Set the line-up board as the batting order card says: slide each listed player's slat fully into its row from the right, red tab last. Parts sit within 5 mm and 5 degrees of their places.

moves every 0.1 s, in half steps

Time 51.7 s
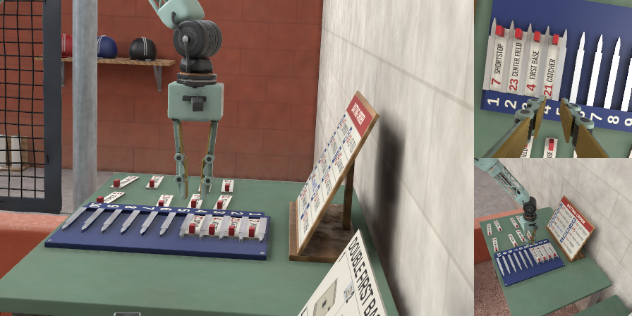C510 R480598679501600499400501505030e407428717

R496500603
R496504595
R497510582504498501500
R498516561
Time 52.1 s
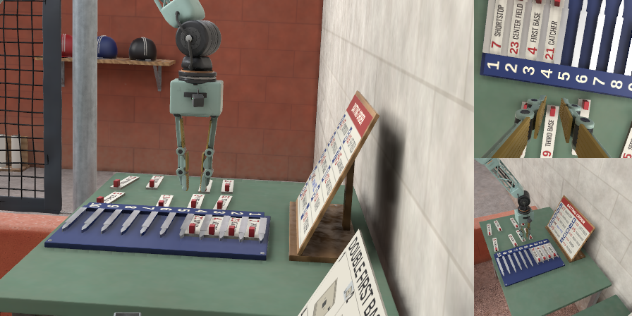C510 R479599700500600499400500504030e408424729

R498518540
R499516518
R500512506
R500506500
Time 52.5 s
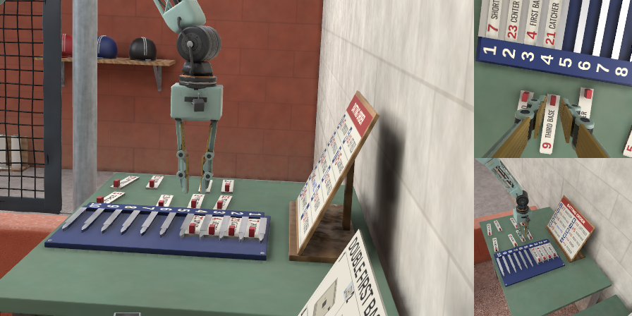C510 R479602705500600500400500504030e410425731

R500502500500500500500
hold
hold
R499512499
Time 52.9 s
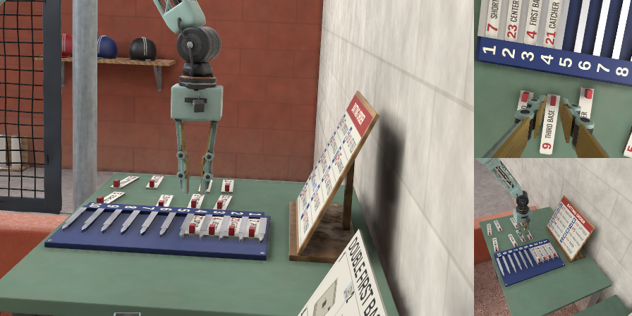C510 R479602705500600500400500504030e410425731

R500524500
R500530500
R499526501
R499518501
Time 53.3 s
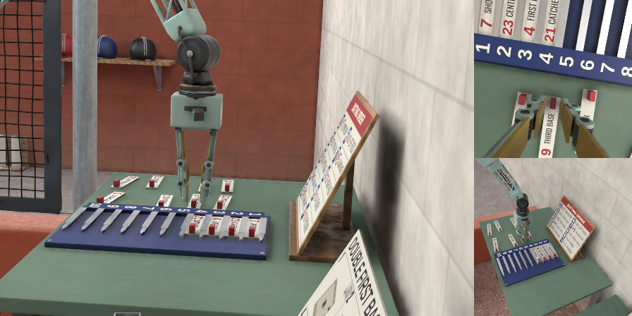C510 R479607705500600500400500504030e413429730

R500512500500500500470
R500506500
R500504500
hold
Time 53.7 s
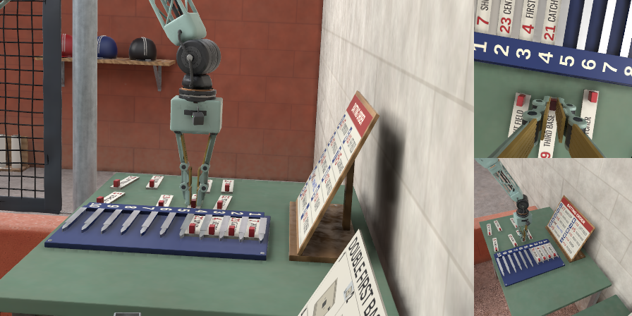C510 R479609705500600500400500504012e414430730

hold
hold
hold
R500492500
R500482500
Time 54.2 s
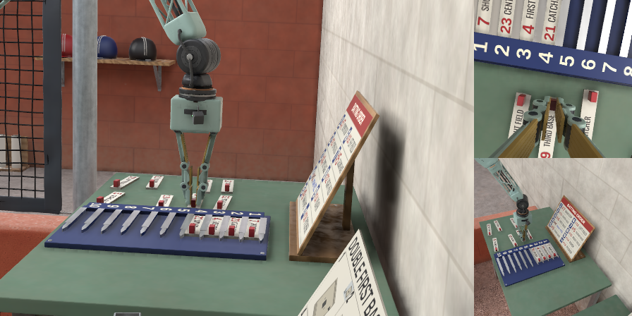C510 R479609705500600500400500504011e413430730

R500466497
R500458494
R498452479
R496458461
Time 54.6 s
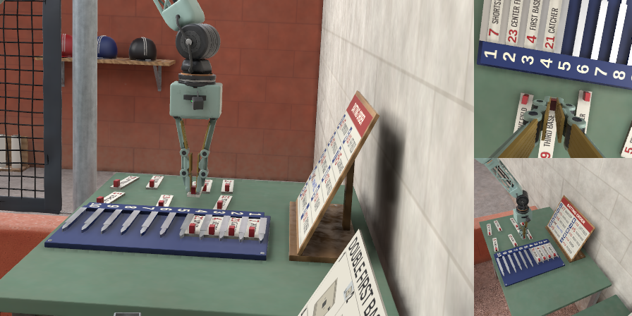C510 R479599702500600499400500504011e409424730

R494468437
R493480420
R491492407500502500500
R491498398
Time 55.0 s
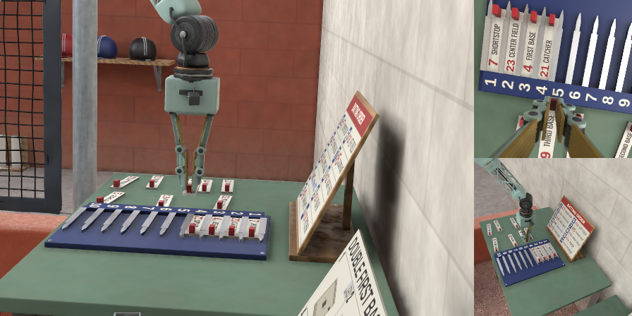C510 R477596684499600501400499504011e405425721

R490500397
R490500397
R491502396494500500500
R490500394
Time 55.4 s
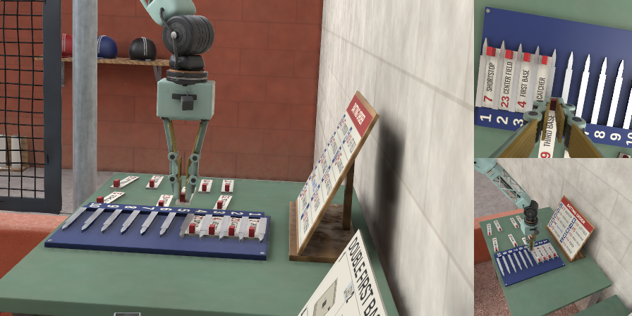C510 R475595661499600501400499504011e403430708

R491502396
R491502396496502499500
R490500394
R488500396
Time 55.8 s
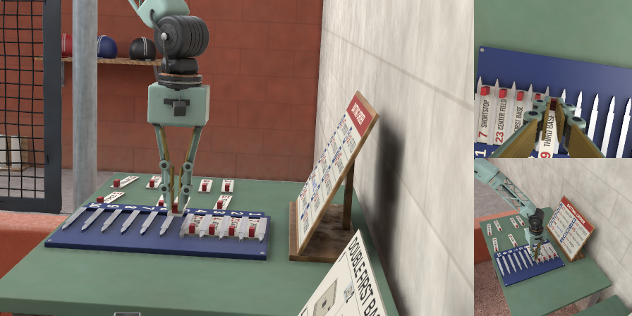C510 R473595638499600500400499505011e400436695

R491500396
R490502397
R491504398494502500500
R491506401
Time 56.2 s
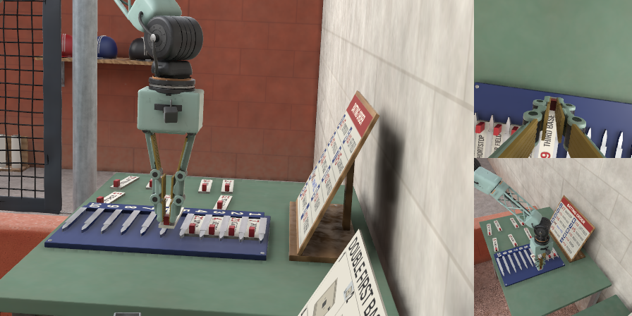C510 R471596618499600500400499506011e398445683

R493512411
R493520425
R496524449
R498526468
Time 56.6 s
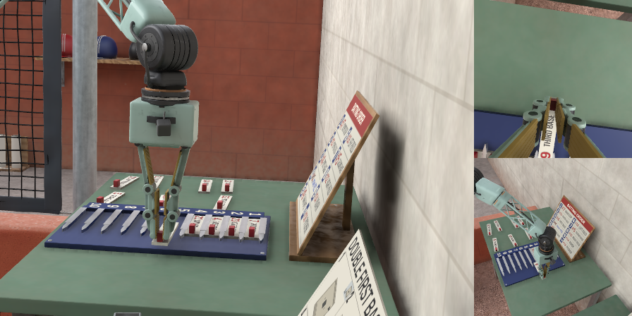C510 R470600601499600499400499506011e397455674

R498520487
R500514497
R501506501
R501502501
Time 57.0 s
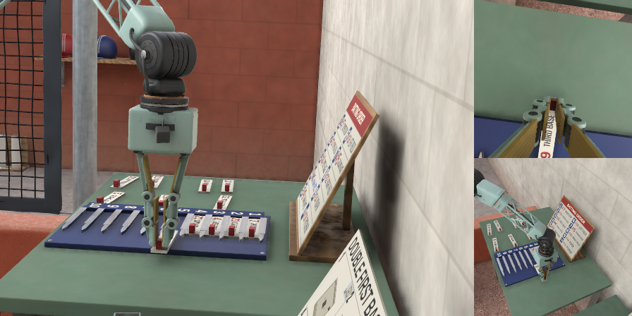C510 R470603600499600498400499506011e398457673

hold
hold
R500504506
R498510511
R499514516
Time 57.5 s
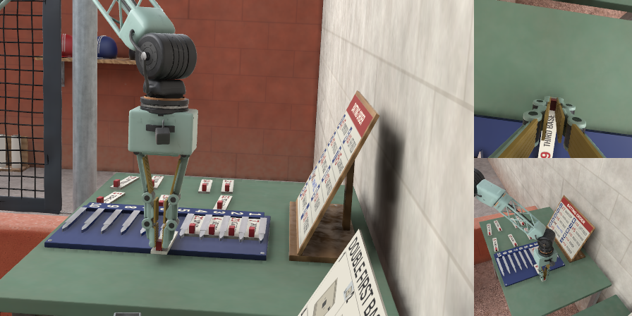C510 R469604601499600498400499506011e398457673

R501514520
R502510524500500500500
R504506528
R503502535
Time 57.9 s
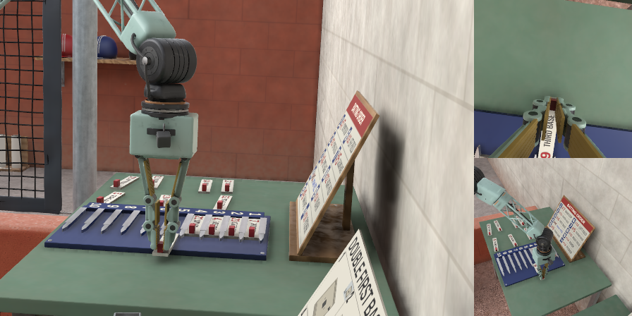C510 R470606606500600497400500506011e399455675

R503502541
R503502547501500501500
R503502555503500500500
R505502562
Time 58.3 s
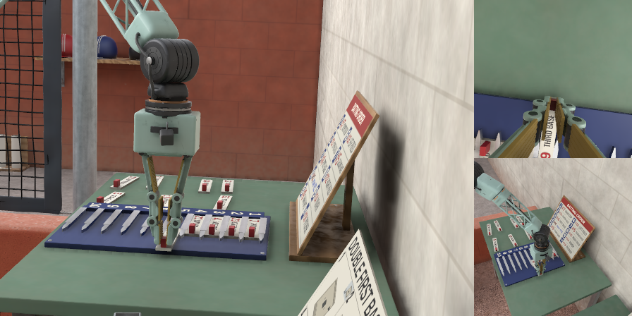C510 R470606616500600498400500506011e400450680

R504502566504500501500
R504502566
R505500565
R503500564
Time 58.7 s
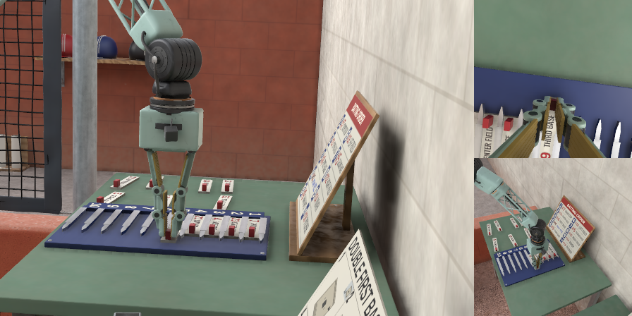C510 R471606631500600499400500506011e402445688

R503500555
R503500544
R501500531
R501500520
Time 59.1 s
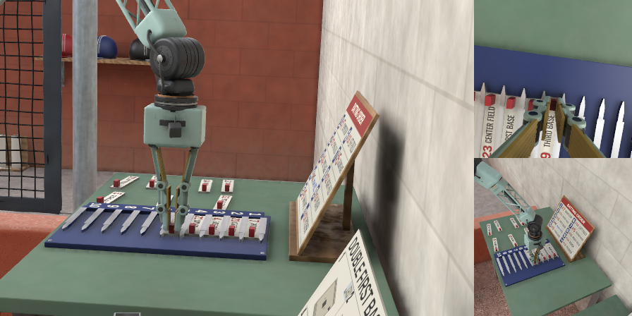C510 R472606640500600499400500506011e403441693

R500500514
hold
hold
R500500503
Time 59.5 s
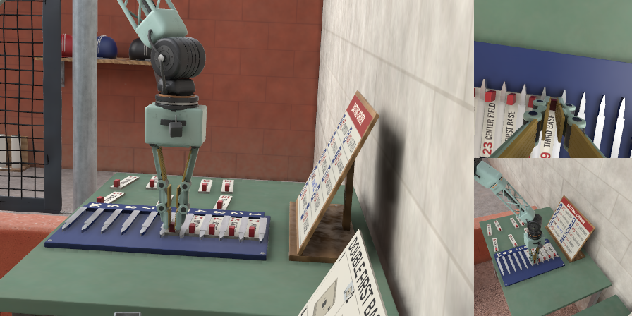C510 R472606642499600499400499506011e403441694

hold
R500500503500500500519
R499500501
R500500500
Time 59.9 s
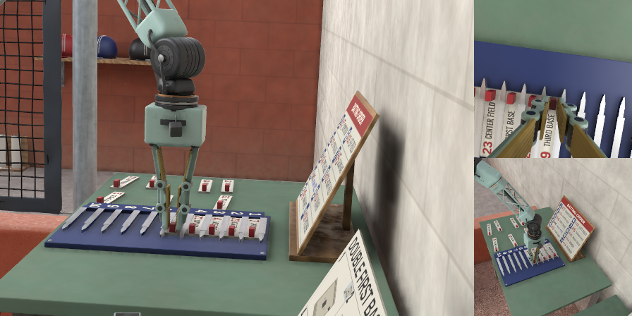C510 R472606643500600499400500506016e403441694

R500500497503500500500
hold
hold
hold
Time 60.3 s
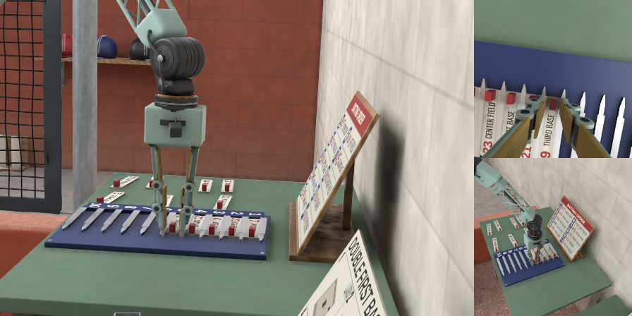C510 R472606642500600500400500506030e403441693

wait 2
R500492500
R500482500
R500472500
R499468504
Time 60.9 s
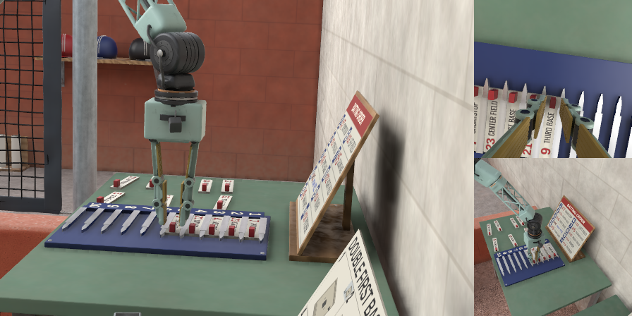C510 R472603642500600500400500506030e402439694

R492470520
R484476537500502500500
R475486559
R468494575500502500500
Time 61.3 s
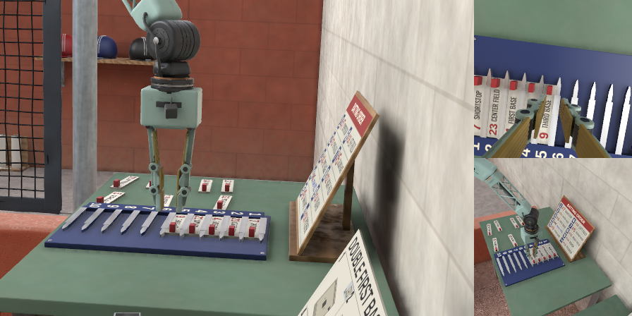C510 R469598650500600500400500507030e399431699

R463498586501504501500
R460498592501504501500
R459500596501504501500
R456500596503504503500
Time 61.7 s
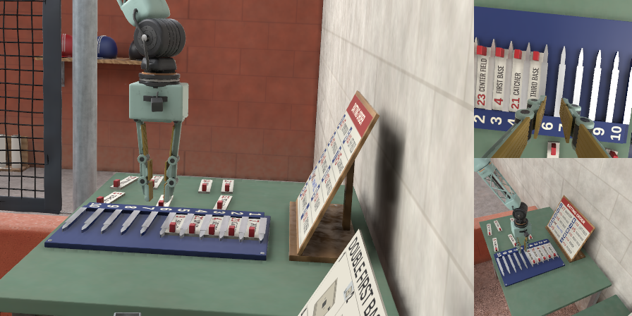C510 R461598667501600499400501510030e396421710

R458500595503504503500
R459500596503504503500
R458500598503504503500
R459500596504504504500
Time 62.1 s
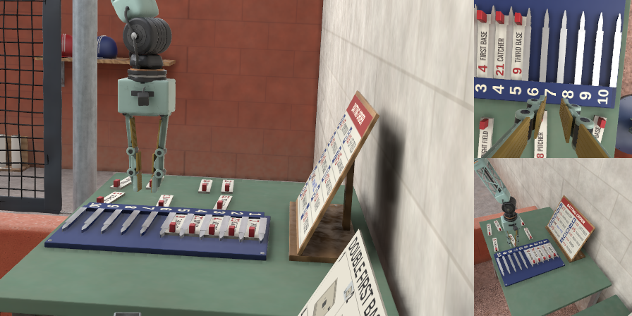C510 R452598688501600498401502513030e394413722

R459500596504504504500
R459500596503504503500
R458500598504504501500
R458500598504504501500
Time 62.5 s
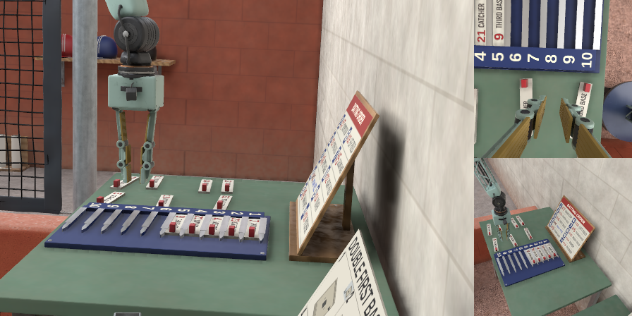C510 R441598712501600498401501516030e392407734

R459500596503504503500
R459500596503504503500
R458500595
R460502592504504501500
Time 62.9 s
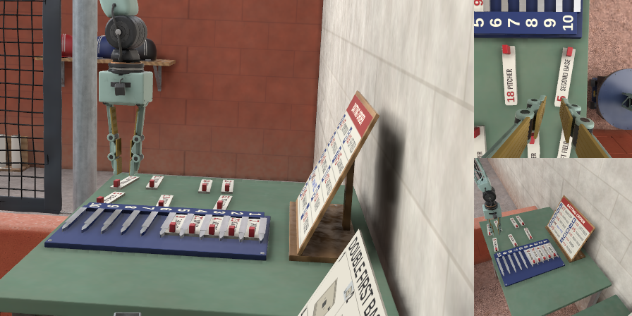C510 R432598733501600498402501519030e390403746

R466506583
R468510572504502504500
R478514553504502504500
R487518534
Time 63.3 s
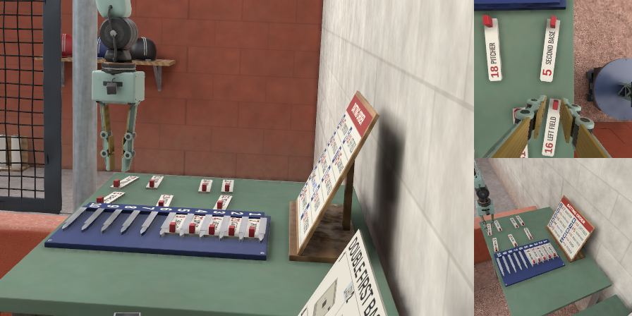C510 R425599749501600498402501521030e391402756

R493518516
R499512504
hold
R500502500
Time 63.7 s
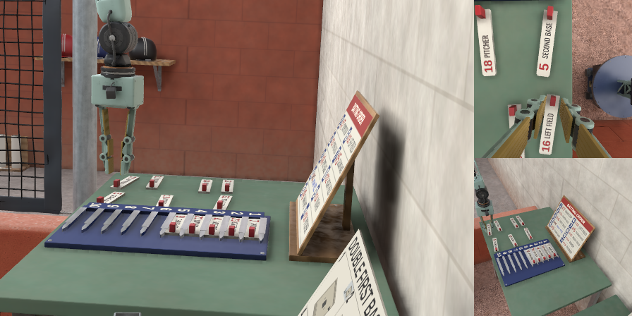C510 R424602751500600500402500521030e394403757

hold
hold
R500512500
R500524500
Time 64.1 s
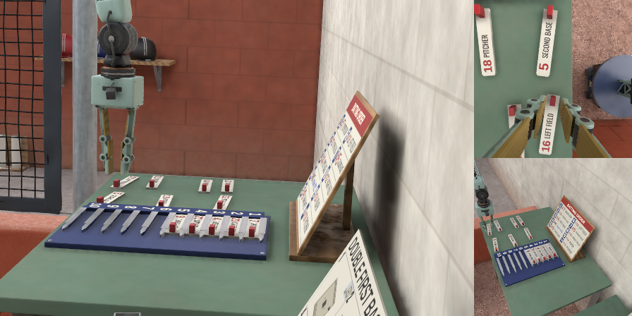C510 R424602751500600500402500521030e395404756

R500530500
R500524500
R500518500
R500512500500502500470
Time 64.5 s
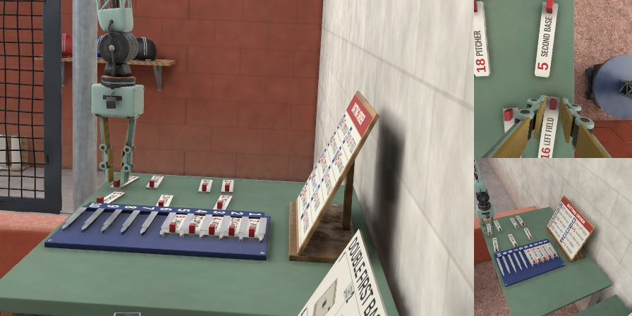C510 R424609751499600500402499521030e400409755

R500506500
R500504500
R500502500
hold
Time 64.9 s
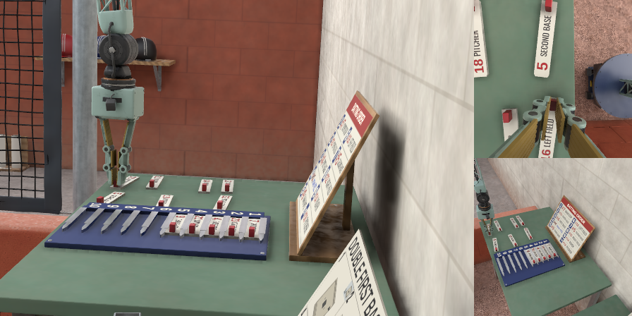C510 R424609751499600500402499522011e400409755

hold
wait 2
R500492500
R500480500
R499466499
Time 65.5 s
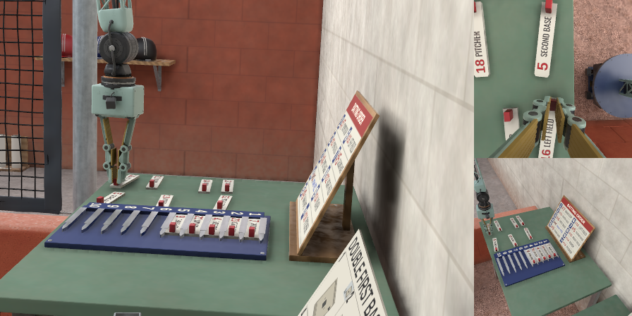C510 R424608751499600500402499522011e399408756

R503458494
R506454479500498500500
R509456459
R514470436500498500500
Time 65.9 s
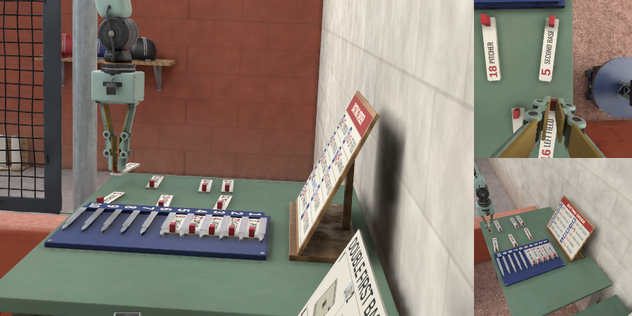C510 R425599748500600500402500521011e390401754

R519482419
R523494406499498501500
R522498400497496500500
R524502396
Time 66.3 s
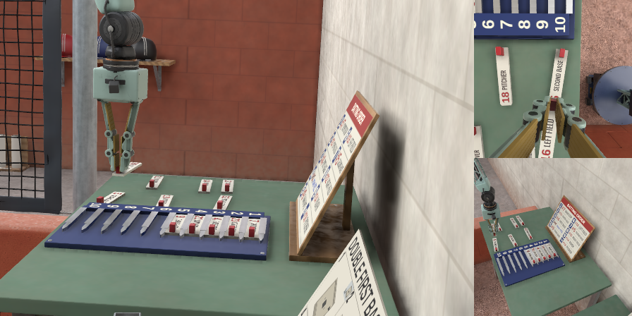C510 R430595727499600502402499519011e387402741

R522500395496498499500
R525500395494496500500
R524502396
R524502396494498500500
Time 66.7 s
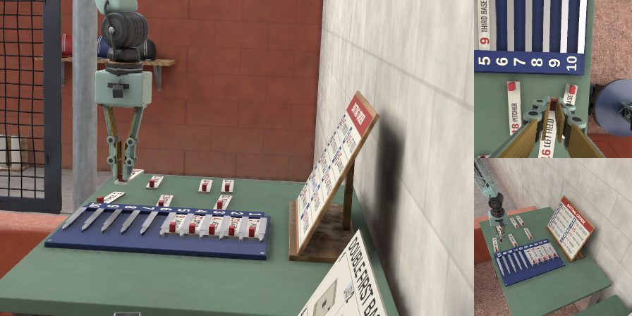C510 R435595704499600502401498517011e387406727

R522500395494496497500
R522500395
R524502396496498499500
R525502395494496500500
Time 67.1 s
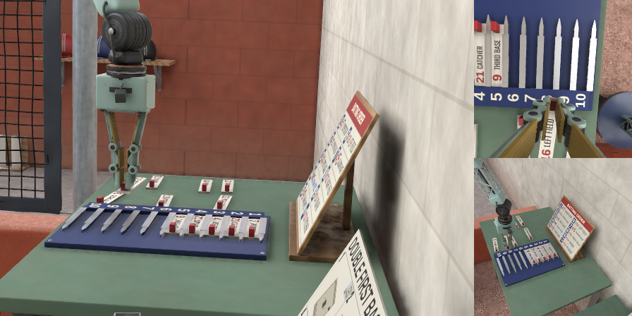C510 R440595682499600501401499515011e387411715

R525502395
R525500395496498499500
R525500395496496499500
R526502396
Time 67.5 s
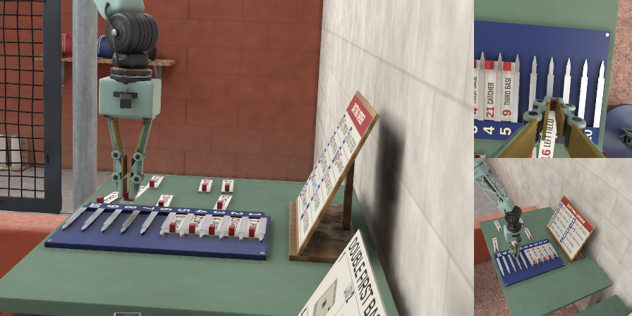C510 R445595661498600501401498513011e388419703

R524502399494498497500
R524502396494496497500
R524502396
R526502396496498499500
